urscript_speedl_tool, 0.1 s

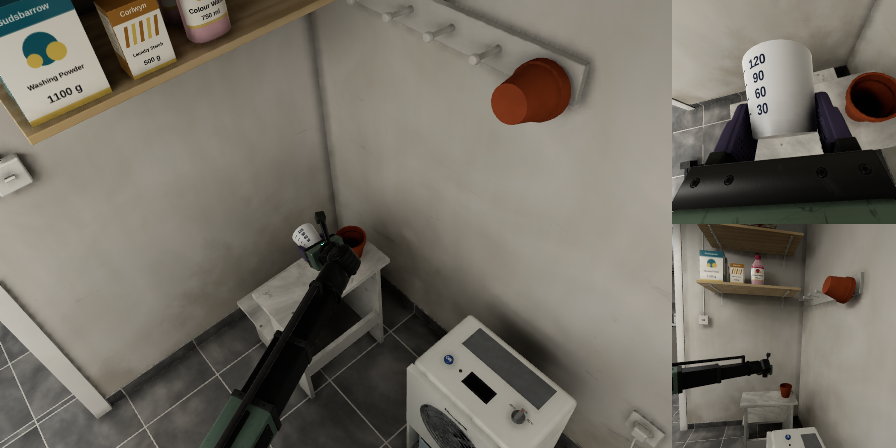R -166 1169 980, -48 51 71, 83 0 56, 59. Base. Camera 1878, -7 74 67, 100 9 0

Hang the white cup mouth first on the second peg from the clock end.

speedl(in_tool([0.078, 0.000, -0.048, 0.00, 0.00, 0.00]), a=5)
rq_move(121)
set_base([0.000, 0.000, 0.00])
